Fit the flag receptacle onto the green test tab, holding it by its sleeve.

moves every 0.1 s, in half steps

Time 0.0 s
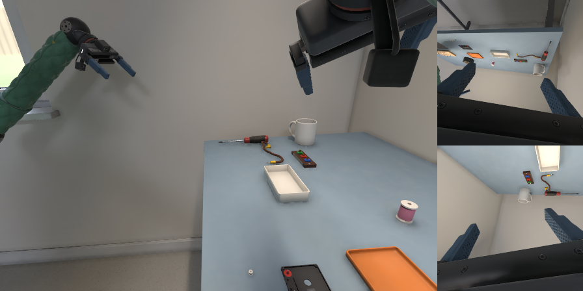C522 R551509327542555572411539522110e554555191 L421513438570566473534502594110e287555427

R497496498500500500460 L497498498500500500460
R498496499498496499460 L507502500503502502460
R500498500496492495460 L525508501508504502460
R502500504492484493460 L551518504513506505460
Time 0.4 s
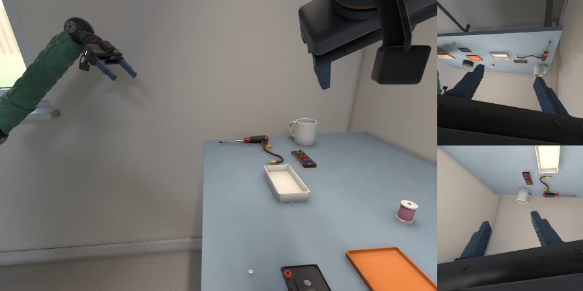C522 R551510327540556572411541517058e554555191 L425515438569568474536499593072e290555428

R506498506489474491460 L575528506520510509460
R509498505487470490467 L589532505524514511460
R509498505488468489500 L596534505524514514471
R506498506489468487500 L593534507524514514500
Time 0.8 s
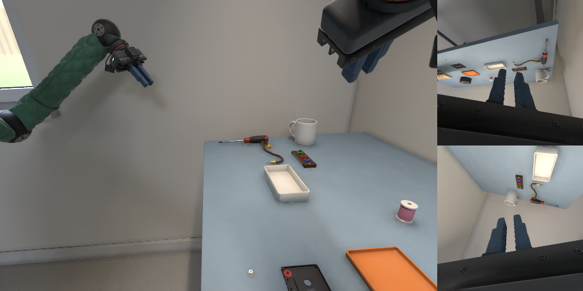C522 R554510329528561575413549493014e554554190 L445523439559578480546487588015e309553434

R504498505491466488500 L591532506523514513500
R504496505491466488500 L591532506523514513500
R504496505491466488500 L593534507524516514500
R506498506494468487500 L592532509523516513500
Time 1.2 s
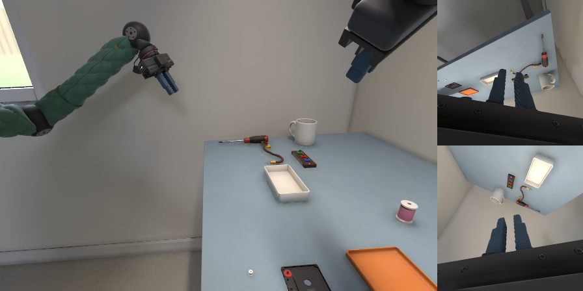C522 R555510330515564575423555468014e554553190 L466531441549586487558479579015e329549438

R506498506495466488500 L594532508522518515500
R506498506495466488500 L593532507521518516500
R507496504495466488500 L591532506519516515500
R504496505498466487500 L593534507519518515500e606478492
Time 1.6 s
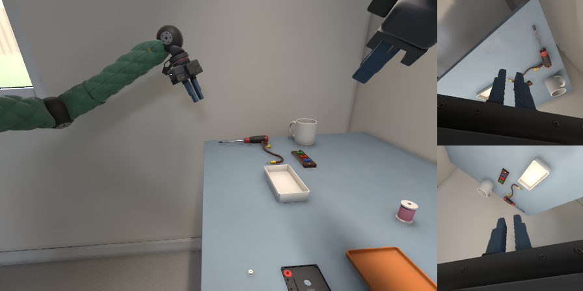C522 R558511332501566575439560448014e555551191 L487539443537593495570476567015e350543439

R504498505498466487500 L590532508519518515500e608474489
R504498505500466488500 L593532507519518515500e611472483
R505496503500466488500e509476501 L590530508518518517500
R507496504502466489500 L591530506516518516500
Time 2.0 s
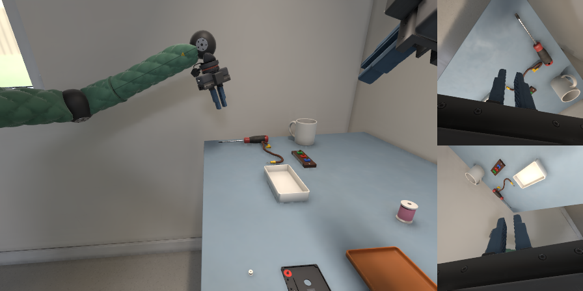C522 R559511333488567573460564435014e556548191 L508546444524597502582479553015e372536436

R505494503502466489500 L593530507515520518500
R504496505504466489500 L592530509515520518500
R506496506504466489500 L593530507515520518500
R507498504506466490500 L591530506514520520500
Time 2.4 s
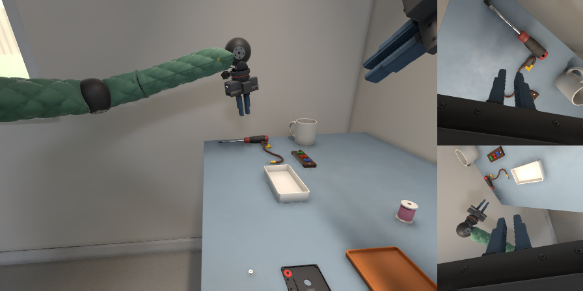C522 R562511334474567570483568429014e558545193 L529554446511599510592486538015e396527428

R505496503508466491500 L590528508512520519500
R505496503508466491500 L590530508511520518500
R505496503508466491500 L584532507511518518500
R503496502509466492500 L565538507508514514500e625468395
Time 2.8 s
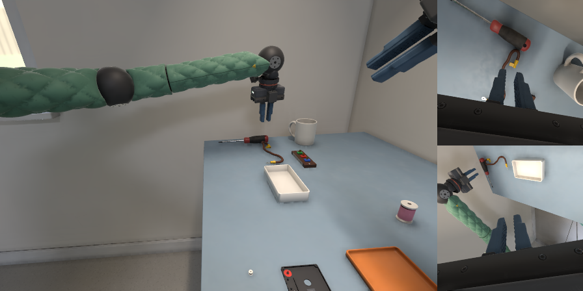C522 R564511335461565565506573431014e560542195 L548562447498599516597498524015e422519411

R505494503512466491500e510480515 L536550509507508508500e589488418
R504494505512466491500 L509556517
R502494504512466491500 L496562514
R502496504510472494500 L491554511
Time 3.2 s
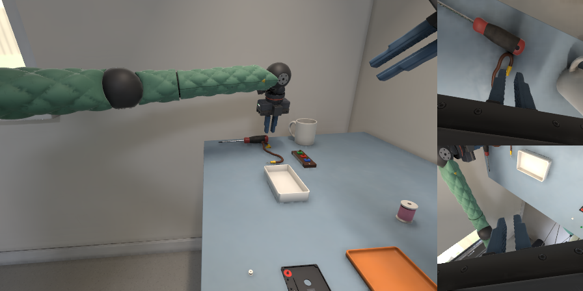C522 R565510336449562560527577443014e562539199 L551575450496598518598500522015e431519402

R503496502507482495500 L494540503
R501496498504490498500 L496520500
L497504498
R498496496
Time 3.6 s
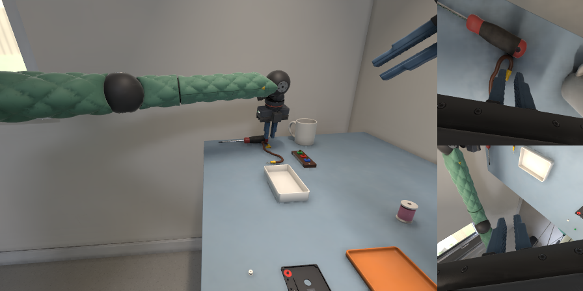C522 R566510337446561558532578446014e563540201 L551579451496598519598500522015e431522402

R497498498 L495496497500502500500
hold
hold
L495496497
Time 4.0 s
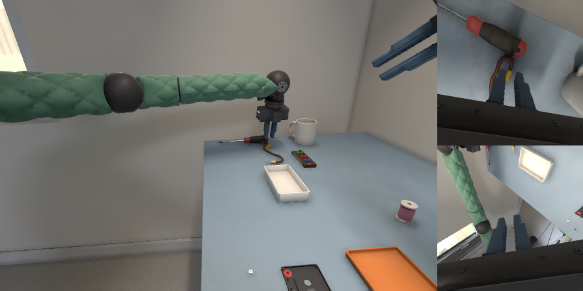C522 R566511337446561558532578446014e563540201 L551579451496598519598500521015e431522402

L495498497
L496504500500504500500
L496514500500510500500
L496522500500514500500
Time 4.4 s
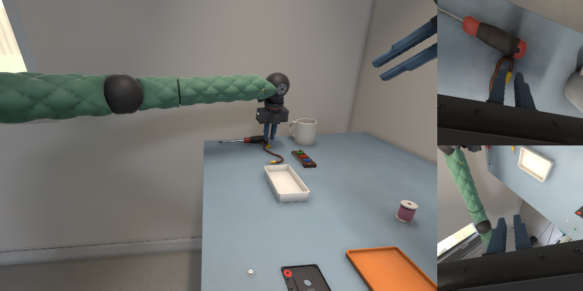C522 R566511337446561558532578446014e563540201 L551582451497598519599500516015e431523402

L497528501501516498500
L496524502
L495518501
L495512501
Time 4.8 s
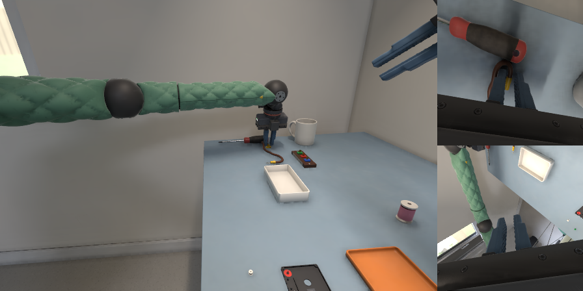C522 R566511337446561558532578446014e563540201 L551588452498598519599500510015e431526402

L496508500
hold
hold
L495496497500502500485
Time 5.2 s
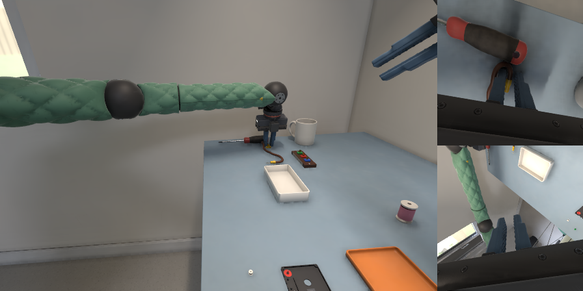C522 R566511337446561558532578446014e563540201 L551588452498598519599500510015e431527402

hold
hold
hold
hold
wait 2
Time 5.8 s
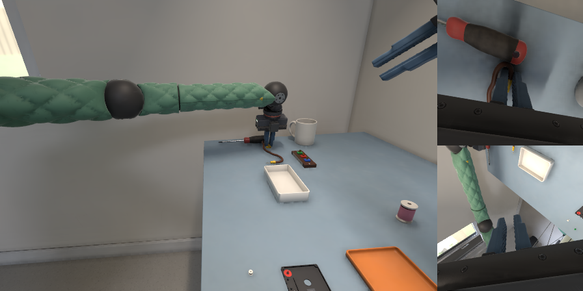C522 R566511337446561558532578446014e563540201 L551588452498598519600500510009e431527402

hold
R498498515 L495486497
R501500535 L495474497
R502502552e516528569 L495462497498500499500
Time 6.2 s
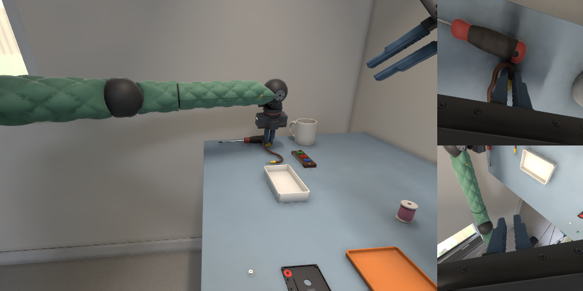C522 R567511342446562558532578446014e564539204 L551585452498598519600500509009e430526402

R503504562e515550594 L497456498
R505504572 L499452497497502498500
R507504585 L504446489492508493500
R507504592 L511440481485516489500
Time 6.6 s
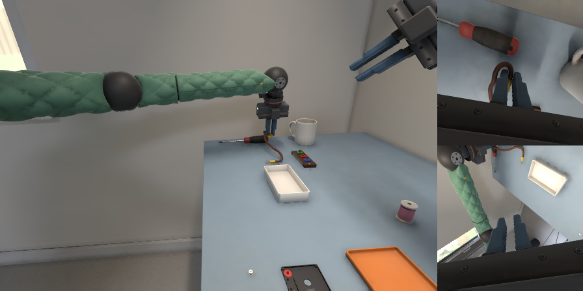C522 R569513359446562557532578446014e568547224 L553575451502599515600497505009e430521404

R505504595 L516440477481522485500
R507506592501500498500 L519442472480524482500
R508508595 L521440471479524481500
R508506595 L521440471479524481500
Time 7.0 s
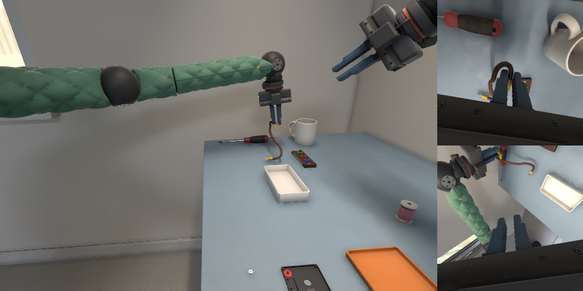C522 R572515380446562557532578446014e569551247 L558563445516599498598484489009e428518406

R509506593 L521440471481524480500
R509506593 L520440473483524477500
R509506593 L519438472482524476500
R508506595 L518438473482524476500
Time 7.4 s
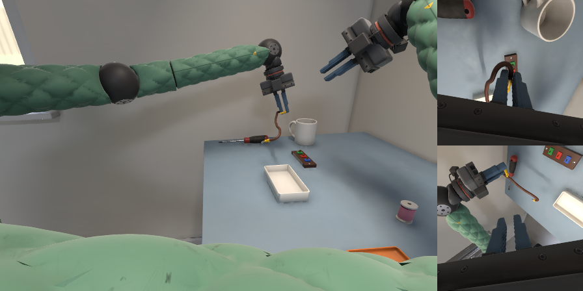C522 R574517401446562557532578446014e567551267 L563550440530593480590466475009e428516406

R509508593 L520438473484524475500
R503512583 L520440470486522476500
R492518569 L520436470485522473500
R482522552 L515442474487520474500
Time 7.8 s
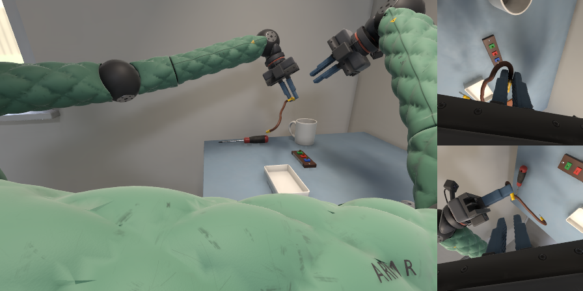C522 R574521418446562557532578446014e564549284 L569538435542584465577446465009e429514405

R474528538 L509456480490514481500
R471528530502500501500 L504470486494508487500
R479520520 L500484493
R486512513
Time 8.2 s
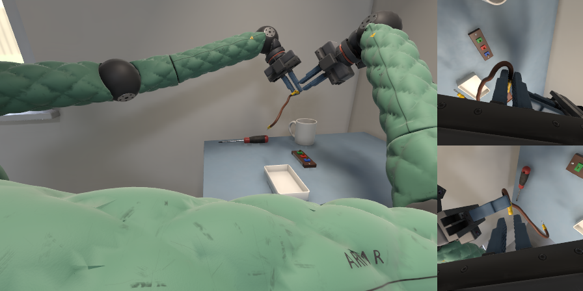C522 R570526425446561557532578447014e562552288 L570533433546579459571439463009e430513405

L493496496
R496498500
hold
hold
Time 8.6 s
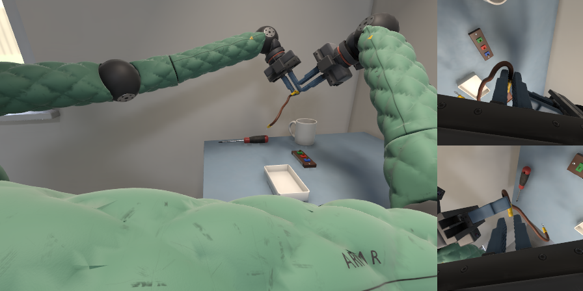C522 R569527425446561557532578447014e562553288 L570533433546579459571440463009e429513405

hold
R497496498
R495494497
R495492497
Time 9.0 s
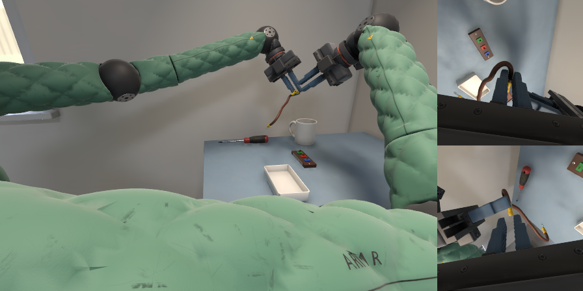C522 R569527425446561557532578447014e562553288 L570533432546579459571440463009e429513405

hold
hold
hold
R495500501
R491504504 L495494497500502500500
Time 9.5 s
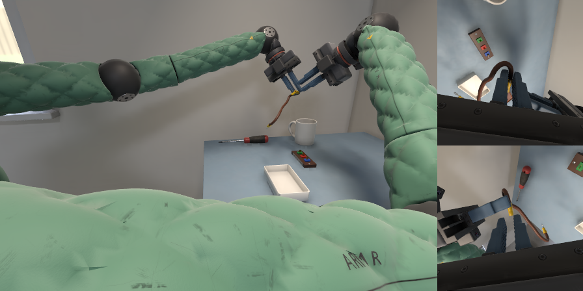C522 R569527425446561557532578447014e562553288 L570533433546579459571440463009e429513405

R487508506
R485512510
R484512512
R484510512
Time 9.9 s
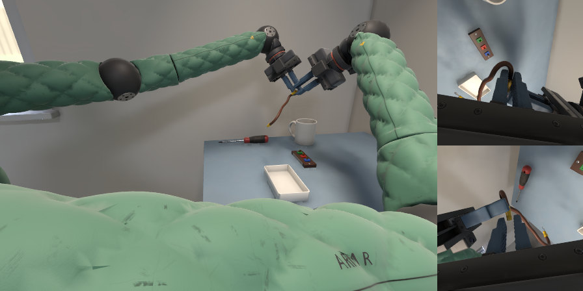C522 R566530428446561557532578447014e561554289 L570533433546579459571440463009e430513404

R488506509 L493496496
R493502505
R495498501
R496496500498502499486
